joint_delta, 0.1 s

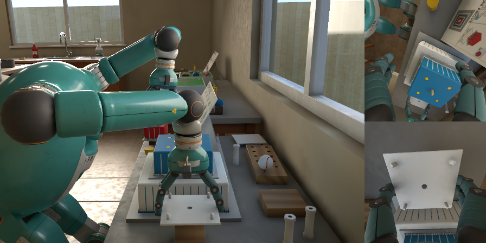R joints 92 98 -60 111 99 -85 -144, 469 -374 93, 0 0 -100, -100 -2 0, 125, tips 0 -73 146, 12 69 147, -12 69 147. L joints 144 46 -82 105 -56 85 111, 378 -26 224, -12 -5 -99, 92 36 -13, 126, tips 0 73 145, 12 -71 146, -12 -71 147. Torso joints 340. Base. Camera 474 -1049 474, -2 97 -26, 100 2 -2

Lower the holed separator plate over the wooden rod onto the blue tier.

R551485537501531422533485t500508503i500493502m500493502 Lt500500500i500500500m500500500 B500500500
